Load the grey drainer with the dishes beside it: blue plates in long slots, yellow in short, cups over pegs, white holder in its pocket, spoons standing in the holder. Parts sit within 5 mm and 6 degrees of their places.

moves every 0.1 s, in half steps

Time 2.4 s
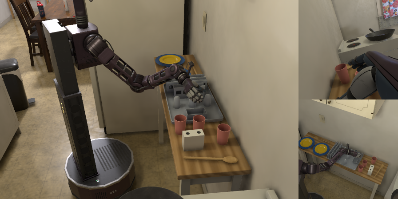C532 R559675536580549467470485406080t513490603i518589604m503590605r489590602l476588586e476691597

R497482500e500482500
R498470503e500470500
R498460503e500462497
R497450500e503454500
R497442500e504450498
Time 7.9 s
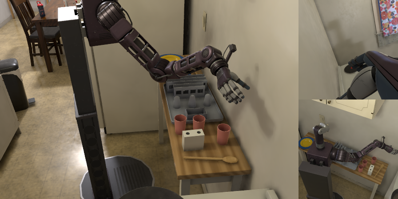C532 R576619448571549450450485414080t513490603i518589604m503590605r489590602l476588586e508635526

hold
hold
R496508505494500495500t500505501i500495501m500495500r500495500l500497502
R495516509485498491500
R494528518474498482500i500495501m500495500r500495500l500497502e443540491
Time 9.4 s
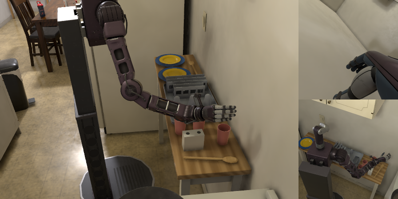C532 R573646463598484484478445419060t513507606i518578607m503581606r490583602l476583588e476644502

R495556526481442505500t500489498
R495554526486446517500
R493552528494452531500
R493550528501456541500
R493548528504460546500
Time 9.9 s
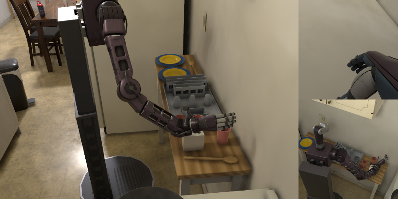C532 R571662471594506533530441425074t513496604i518583605m503583606r490583602l476583588e473637489

R496546528506464551500
R498546529505468552500
R499550530505472555500
R498552532504480556500
R498552532505494559500
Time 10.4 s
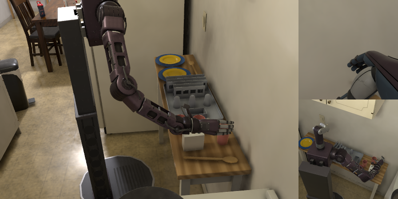C532 R570676479572543554568468434074t513496604i518583605m503583606r490583602l476583588e470627478

R499550534502504560500
R497546536501508554500
R495540532500510548500
R496530522499508537500
R497522513499508524500
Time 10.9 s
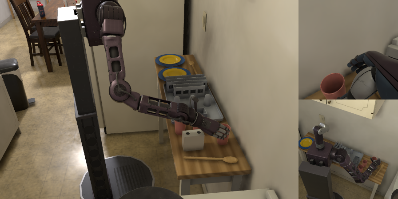C532 R569687485553568550571497429074t513496604i518583605m503583606r490583602l476583588e465638488

R499512507499504514500
hold
hold
hold
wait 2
R500500503
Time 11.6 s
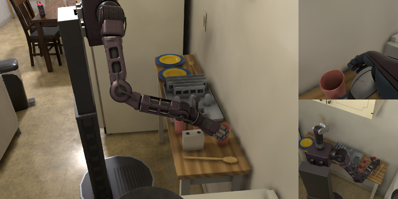C532 R568688485551571549570500428074t513496604i518583605m503583606r490583602l476583588e466639491

hold
R500500503
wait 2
R509510512t500504501i500497501r500498500l500499501
R517522521t500509501i500495501m500498500
R523530526t500503501i500498501m500499500
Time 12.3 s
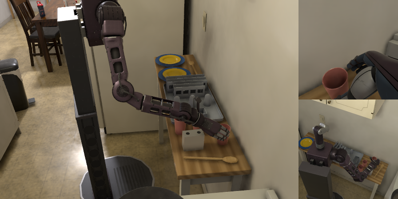C532 R570690487551570550570500428069t513499605i518580606m503582606r490582602l476582589e468640492

R524530524t500506501i500497501m500498500r500496500l500497501
R521528522t500498500i500501500m500500499r500497500
R516524518t500504500i500498500m500499500
R513518515t500509500i500496500m500497500
R510514513t500499499i500499499m500495500r500495500l500497501
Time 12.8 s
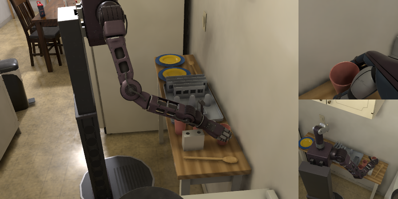C532 R575697492551570550570500428058t513507606i518577606m503579605r490578602l477576591e475642497

R505508509t500498499i500499499m500495500l500495500
R501504506t500498499i500499499m500495500r500495500l500496500
R500500503i500496500m500495500r500495500l499498499
Rt500503500i500495500m500495500r500495500
Rt500504500i500495500m500495500r500495500
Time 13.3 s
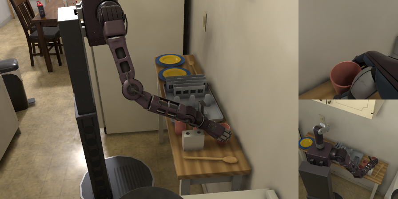C532 R576698493551571549570500428055t513505605i518573605m504572605r490570602l477569592e477642498

Ri500496500m500495500r500495500l500498499
Rt500503500i500495500m500495500r500495500l500495500
Rt500499500i500495500m500501500r500495500l500494500
Ri500495500m500501500r499500500l500494500
R500486503t500501500i501500500m500499500r500499500l500499500
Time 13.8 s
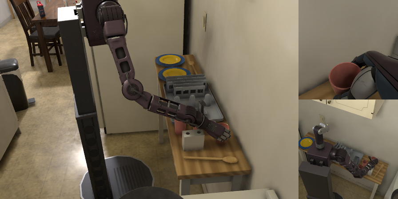C532 R576698493551571549570500428051t513505605i518567605m503570605r489565602l477563592e477642498

R499466504t500509500i500499500m500497500
R496442512494498501500t501515499i500496499m500495499r500498500
R490424523483494502500t501516498i499493499m500495499r500498500
R483410538472488503500i499492499r500497499
R476406550461482505500t500515498i500490499m500493499l500499500
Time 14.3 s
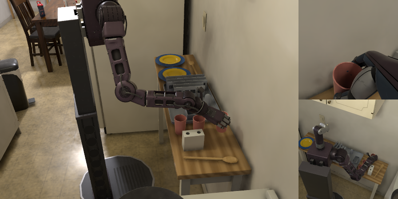C532 R574682498547578542574492433047t513508604i517567605m503569605r489564602l477564592e470645500

R473414560454478504500
R473428568449476503500i500491499
R472452572448476505500
R470472571448476505500
R472486569449476506500
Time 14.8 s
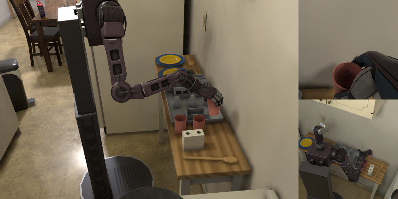C532 R566669513538592512585470457046t513508604i518567605m503568605r489564602l477563592e464647503

R472494569449476506500
R472498569449476506500
R470504571447476507500
R470512571447476507500e501506516
R470518571447476507500
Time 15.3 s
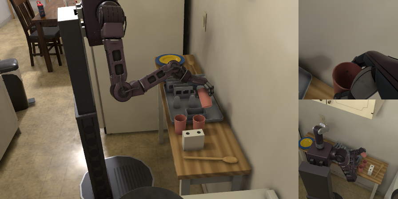C532 R559670528534591477592463491046t513508604i518567605m503568605r489564602l477563592e463649508

R470534568449476506500
R470556568449476506500
R470572565452476506500
R473578558458480505500
R479572547466484504500t499516498
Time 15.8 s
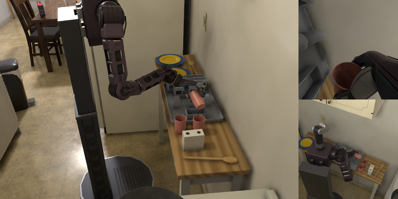C532 R552685543538577449593470523046t513508604i518567605m503568605r489564602l477563592e461652516

R485554532476488504500
R492534519486492502500
R495518509
R498506506497500500500
hold
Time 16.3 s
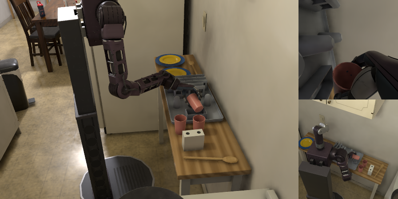C532 R550691546539572443592474530046t513508604i518567605m503568605r489564602l477563592e461652520

hold
hold
R500504500494502498500
R500510500485502496500
R502516501478504493500
R503516502473504492500
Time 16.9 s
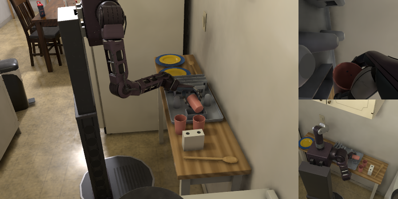C532 R550692546540566437592474531046t513508604i518567605m503568605r489564602l477563592e462653523

R503516502476504492500
R500516503484502495500
R499518502491502498500
R499516502t499512499i499494499m501495499r501499500
R499512502t500504500i500498500m500498500r500499500
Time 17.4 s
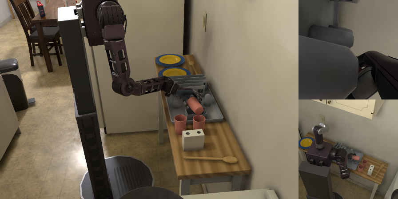C532 R551696545541556428591475532047t513508604i518567605m503568605r489564602l477563592e464653527

Rt500499500i500501500m500501500r500501500l500501500
Rt500497500i500503500m500503500r500503500l500504500
Rt500496500i500505500m500505500r500506500l500506500
Rt500492500i500511500m500509500r500513500l500513499
Rt500495500i500508500m500507500
